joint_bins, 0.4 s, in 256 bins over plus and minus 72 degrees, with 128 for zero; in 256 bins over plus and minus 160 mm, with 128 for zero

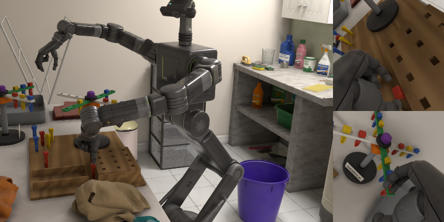R joints 131 68 -121 89 92 -62 20, 528 -435 1124, 0 0 -100, 100 0 0, 44, tips 15 18 124, 24 76 126, 6 76 125, -10 40 66, -22 39 60. L joints 83 33 -92 50 127 -81 -95, 549 220 905, 0 0 -100, 26 97 0, 21, tips 15 -21 125, 15 -72 126, 6 -43 74, -10 -40 66, -21 -39 60. Torso joints 319. Base. Camera 1043 1523 1542, -51 -81 -30, -85 52 4

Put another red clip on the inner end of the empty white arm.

128 128 128 128 128 128 128 117 128 128 128 128 128 128 128 128 128 128 128 128 128 128 128 127 126 124 125 132 130 124 57 128 128 128 128 128 128 128 128 128 128 128 128 128 128 128 127 128 128 128
